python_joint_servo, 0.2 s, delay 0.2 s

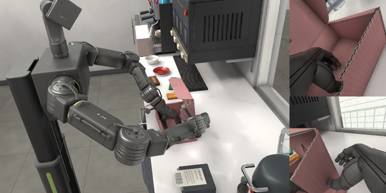R joints 73 47 -93 85 133 -26 2, 569 -86 1005, -25 75 -61, 95 31 -1, 41, tips 9 14 104, 18 67 105, 3 68 105, -10 68 102, -23 70 92. L joints 62 31 -92 109 26 -63 68, 480 15 900, 3 -1 -100, -92 40 -3, 36, tips 12 -15 104, 18 -63 105, 4 -63 105, -11 -64 102, -23 -66 92. Torso joints 797. Base. Camera 315 -1042 1725, 4 86 -51, 99 -10 -8
right.servo_j([1.278, 0.814, -1.619, 1.489, 2.329, -0.457, 0.030])
right.gripper.move(0.041)
right.move_thumb(0.009, 0.014, 0.104)
right.move_index(0.018, 0.067, 0.105)
right.move_middle(0.003, 0.068, 0.105)
right.move_ring(-0.010, 0.068, 0.102)
right.move_little(-0.023, 0.070, 0.092)
left.servo_j([1.083, 0.547, -1.612, 1.899, 0.449, -1.108, 1.182])
left.gripper.move(0.036)
left.move_thumb(0.012, -0.015, 0.104)
left.move_index(0.018, -0.063, 0.105)
left.move_middle(0.004, -0.063, 0.105)
left.move_ring(-0.011, -0.064, 0.102)
left.move_little(-0.023, -0.066, 0.092)
torso.move(0.797)
base.move(0.000, 0.000, 0.000)

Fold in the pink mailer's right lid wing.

right.servo_j([1.243, 0.793, -1.621, 1.529, 2.363, -0.325, 0.083])
right.gripper.move(0.000)
right.move_thumb(0.015, 0.045, 0.095)
right.move_index(0.018, 0.050, 0.102)
right.move_middle(0.003, 0.058, 0.103)
right.move_ring(-0.010, 0.061, 0.102)
right.move_little(-0.023, 0.062, 0.092)
left.servo_j([1.062, 0.547, -1.620, 1.887, 0.409, -1.091, 1.198])
left.gripper.move(0.037)
left.move_thumb(0.016, -0.013, 0.105)
left.move_index(0.018, -0.064, 0.105)
left.move_middle(0.004, -0.064, 0.105)
